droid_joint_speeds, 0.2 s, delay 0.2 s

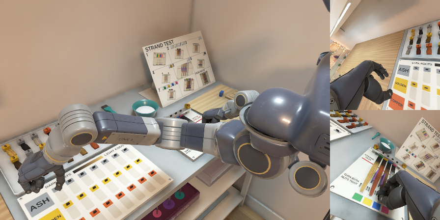R joints -103 46 101 122 -34 -69 -13, 401 -79 39, 2 7 -100, 100 -7 1, 2, tips 16 34 124, 17 57 125, 6 45 63, -10 43 56, -22 42 51. L joints 1 65 61 95 -42 -88 -32, 457 526 165, 0 -1 -100, -71 -70 1, 36, tips 16 -21 124, 24 -72 126, 6 -72 125, -10 -40 66, -22 -39 60. Torso joints 540. Base. Camera -43 627 692, 58 -59 -56, -70 -72 3

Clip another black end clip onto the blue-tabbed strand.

[0.17, 0.58, 0.26, -0.01, -0.07, 0.37, -0.55, 1.00, 0.000, 0.000, 0.000, 0.000, 0.000, 0.000, 0.000, 0.000, 0.000, 0.000, 0.000, 0.000, 0.000, 0.000, 0.000, -0.01, -0.02, 0.01, 0.01, 0.01, 0.01, 0.00, 0.62, 0.000, 0.000, 0.000, 0.000, 0.000, 0.000, 0.000, 0.000, 0.000, 0.000, 0.000, 0.000, 0.000, 0.000, 0.000, 0.007, 0.000, 0.000, 0.00]
